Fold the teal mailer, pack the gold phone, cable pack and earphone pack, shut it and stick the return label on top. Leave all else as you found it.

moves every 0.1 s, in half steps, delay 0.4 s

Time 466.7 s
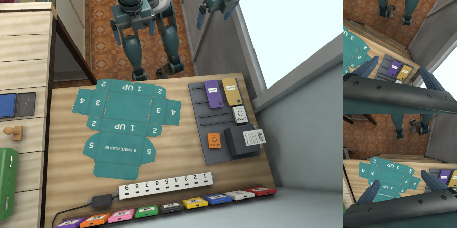C571 R482640368500600500592500540110e408596378 L554639391500600500591500541110e596582453

hold
B501499496
B505497485
B511494470
B516491456
B519488444
B522486436
B524485431
B525485429
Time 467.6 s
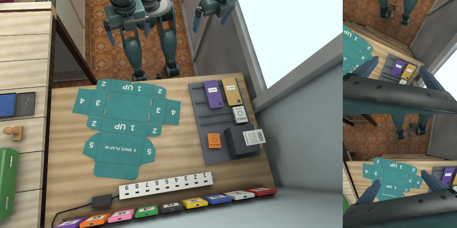C571 R475640366500600500594500534110e403596379 L548639384500600500594500535110e595582446

B524485430
B522486434
B519487442
B516490453
B512493465
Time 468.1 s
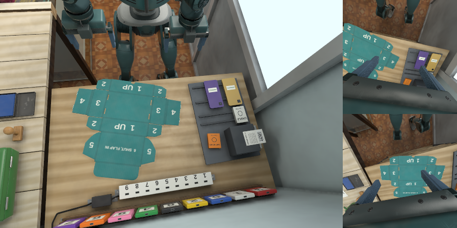C571 R445640357500600500600500510110e380596389 L521639357500600500599500510110e582582407

B507496480
hold
hold
hold
hold
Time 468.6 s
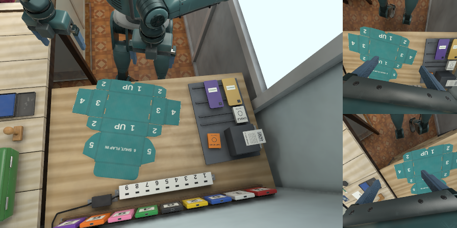C571 R422640357500600500600500491110e363596401 L497639343500600500600500492110e565582378

hold
R521538506494500501460 L492538483496500500480
R546576514488500501460 L487576467494500501500
R554592515486502501460 L484590459492502501500e481526468
R552590515486502501460 L482588460490502501500e479524470
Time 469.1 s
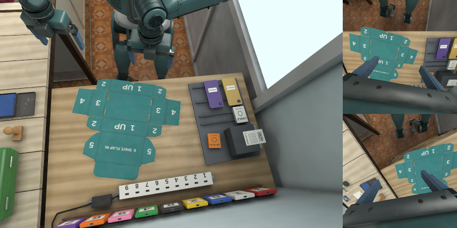C571 R422640357500600500600500491110e362596402 L497639343500600500600500492110e564582376

R552588517486500501460 L482586462490502501500e477528468
R552588517486500501460 L484588461492500501500e475532468
R552588515484502502460 L484588459492500503500e475534468
R552588515484502502460 L482586462490502503500
R552588517486500501460 L482586462490502501500
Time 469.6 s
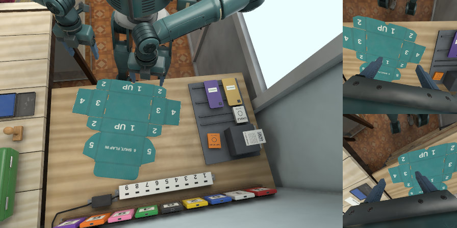C571 R434661361498599489600501490076e365599396 L493660334500600493600500491090e560588369

R552586517486500499460e578524436 L484586461492500501500
R543582512486500499464 L487582469494500501500
R533578509490500501500 L490574479494500501500
R519572504494502501500 L495566490e492544483
R506562501 L498556498e501544486
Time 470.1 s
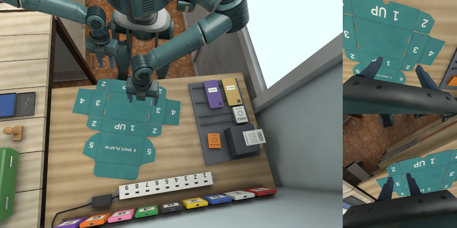C571 R449685366497597475599501490031e379602380 L488684323499599486599500490090e552598360

R500536500 L500534498
hold
hold
R500500500
hold
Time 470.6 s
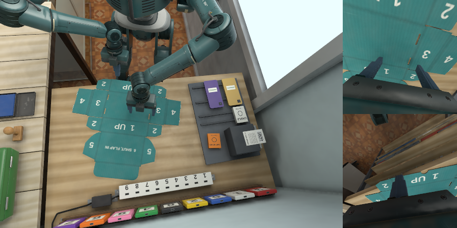C571 R455705368496595469599500489000e394613368 L487702319499599483599499490090e547610355

hold
L498518500
R500502500 L496536500
R496518502 L498540500500502502500
R495532507 L500530498e503530494
R496534504 L500524498500500500500e508530495
R500528500 L500532498e506530495
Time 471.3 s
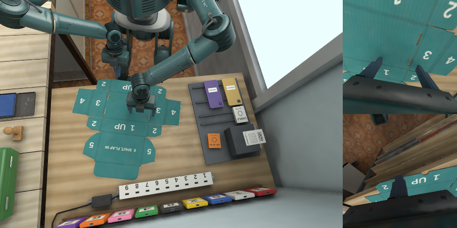C571 R455705368497595469599500489000e394614368 L486704319499598483599499490090e546612354

R500516498
hold
hold
hold
hold
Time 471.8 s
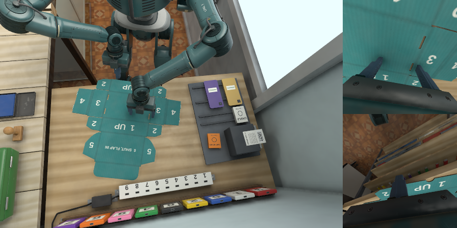C571 R455712369496595469599500489000e395619366 L486708319498598482599500489090e547617353

hold
R499502492
hold
hold
R500500496
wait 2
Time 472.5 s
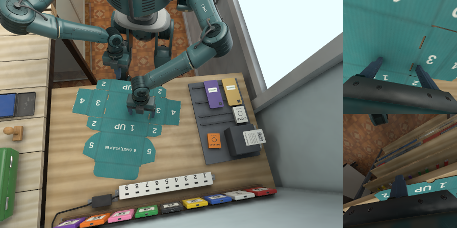C571 R455712369497595469599500489000e395620366 L486708319499598483599500489090e547618353

R499502488
R498502480
R498500478
R496500480
R498494484
R499488486
R501480488
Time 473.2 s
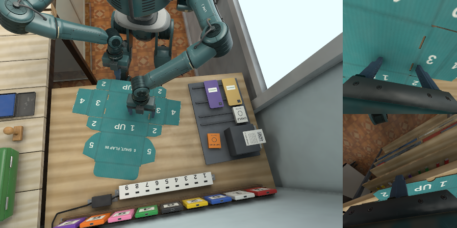C571 R455712367497595469599500489000e395619366 L486708319499598483599500489090e547618353

R505472487
R514468482
R524466478
R525464465 L502532502
R518466456498498496500
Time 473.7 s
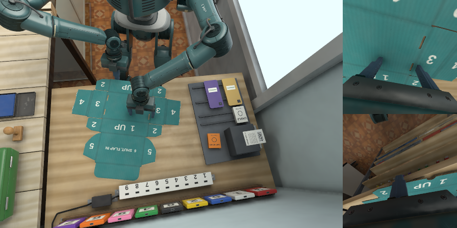C571 R454710365496595470599500489000e393617367 L486708319499598482600500490090e547618353

R503474449497498488500e470482517
R492480444496496480500
R484488443496498480500
R480492442497500486500
R482500441
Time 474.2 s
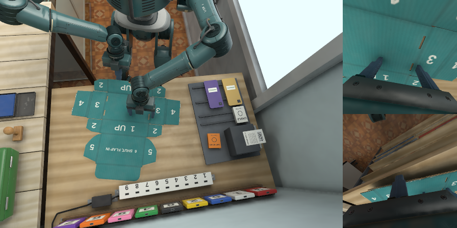C571 R458701360497595470599500490000e394612368 L486708318499598482600500491090e547618353

R484510439498500498500
R489524449
R492534459
R495542472
R496544480
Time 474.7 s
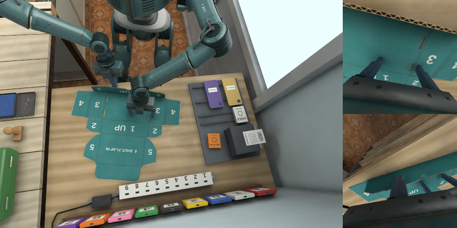C571 R455698347510594468599487491000e382612374 L486708318499598482600500491090e547618353

R497538488
R495530494
R497504506e500492502
R496478522e493476511
R492472543e482472518
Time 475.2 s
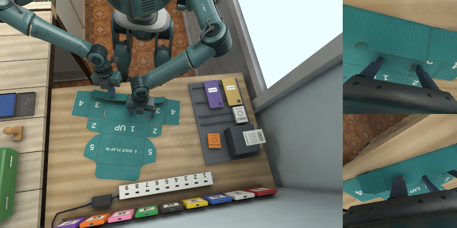C571 R453702338511593466599486492000e382616373 L486708318499598481600500491090e547618353

R488480558
R482500562
R480512558502500500500
R487512535
R495506511
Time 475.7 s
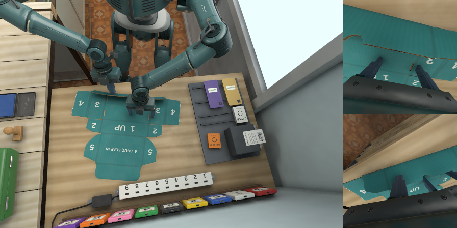C571 R453699343510594467599486492000e381612375 L486708318499598482600500491090e547618353

hold
hold
hold
hold
R502504496
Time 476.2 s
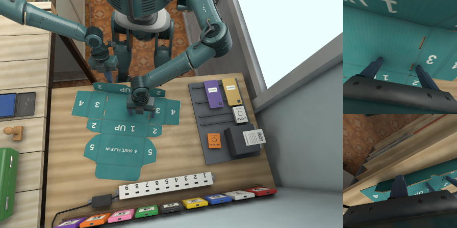C571 R449699355511594467599486492000e376612378 L486708318499598482600500491090e547618353

hold
R500504498
hold
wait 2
R478516498508498503500
R453530497515496507500
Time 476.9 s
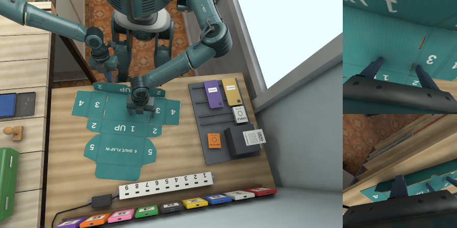C571 R449699356510594468599486492000e376613378 L486708318499598482600500491090e547618353

R447532493517496506500
R450526487517496504500
R457514474514498501500e464522524
R466504459514500497500
R485498447514500495500
R506494441513498493500
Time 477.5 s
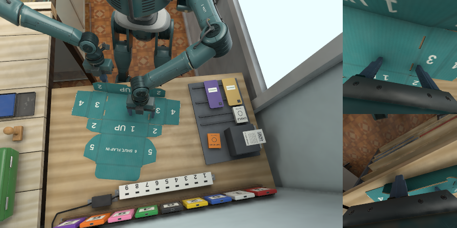C571 R441704355508597476599490493000e372614381 L486708318499598482600500491090e547618353

R525496445515498492500
R537498452516498494500
R549500465514498495500
R556504480508500495500
R556508498504500496500
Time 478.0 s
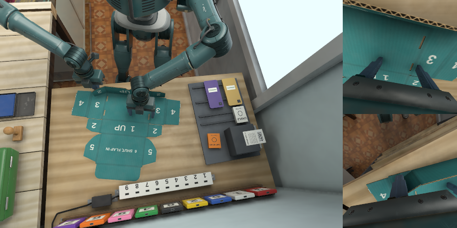C571 R435705345511599489599489493000e368618382 L486708318499598482600500491090e547618353

R554510513502500496500
R543510526500500496500e517492490
R529506533e512490495
R514504523
R505498506
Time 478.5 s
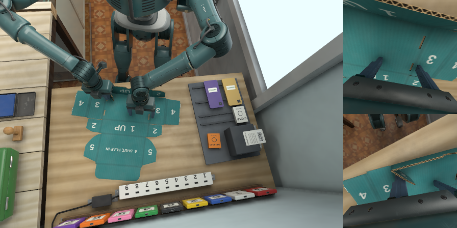C571 R448705338515599499599484493000e379621374 L486708318499598482600500491090e547618353

R499470492
R494440480
R487430471
R480440464502500502500
R461472450503500508500
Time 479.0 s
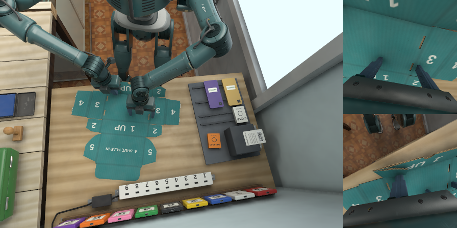C571 R455706344517598498598483493000e382620372 L486708318499598482600500491090e547617353

R439506436501500512500
R431526429501500512500e504510496
R429528429501500512500
R431526429501500514500
R431526429501500514500
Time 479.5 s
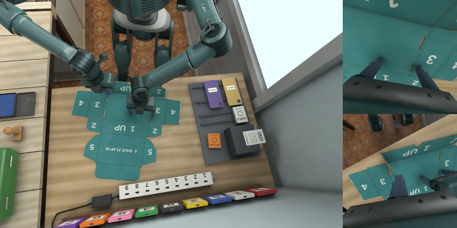C571 R449691336515599499599485493000e380615375 L486708318499598482600500491090e547617353

R433528428499500512500
R437534434499500512500
R461546456
R486554477500500504500
R499548490
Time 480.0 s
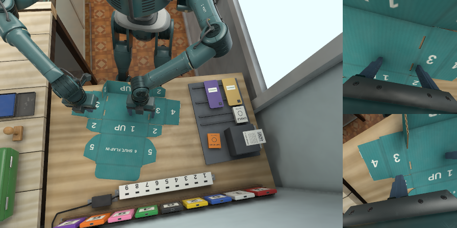C571 R430697317503600500600497493000e382619372 L486708318499598482600500491090e547618353

R504534496
R504518498
R500508498
hold
hold
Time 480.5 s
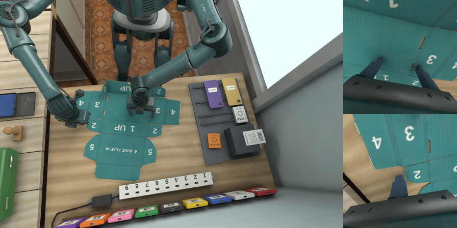C571 R421709308497600501600503493000e387627369 L486708318499598482600500491090e547618353

R500508496
R500510496
hold
hold
R508506495
R516502496
R518502496500502500500
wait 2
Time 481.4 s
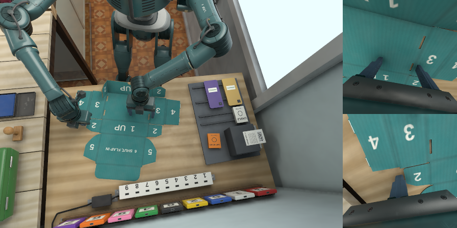C571 R421710308497600500600503493000e387629368 L486708318499598482600500491090e547618353

R508500497500498496500
R508494497498498484500
R510488497497500470500
R514482497498500462500e458506522
R518478496498498462500
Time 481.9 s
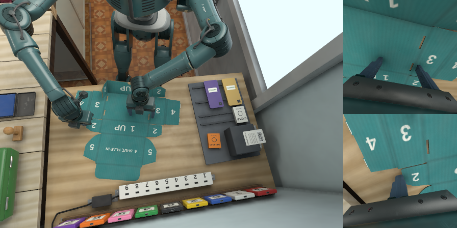C571 R423710308496600500600504491000e388628368 L486708318499598482600500491090e547618353

R526474495496498464500
R536474494497500468500
R550478493
R561484490500498498500
R559488490501498512500
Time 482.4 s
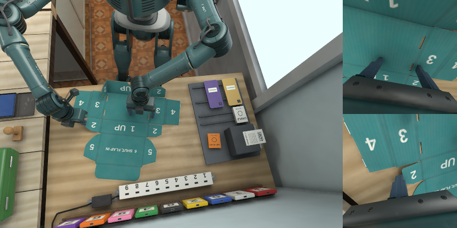C571 R423706308520598498598480492000e380630372 L486708318499598482600500491090e547617353

R555492490502500518500
R553502491502502520500
R551514491502500522500
R545526491502500522500
R538536494502500520500
